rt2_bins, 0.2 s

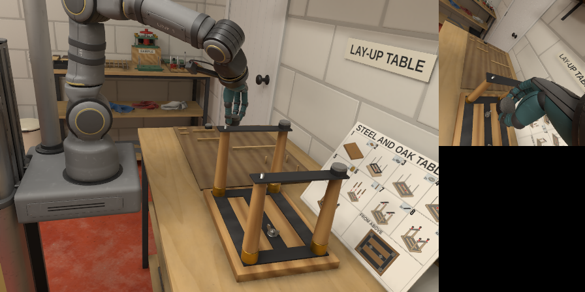R 392 -121 315, 2 3 -100, 71 70 3, 28, tips 13 19 104, 20 60 105, 5 59 105. Base. Camera 119 -835 571, 30 87 -40, 95 -29 9

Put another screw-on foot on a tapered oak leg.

0 127 91 128 127 129 135 213 128 128 128 128 128 128 128 128 128 128 128 128
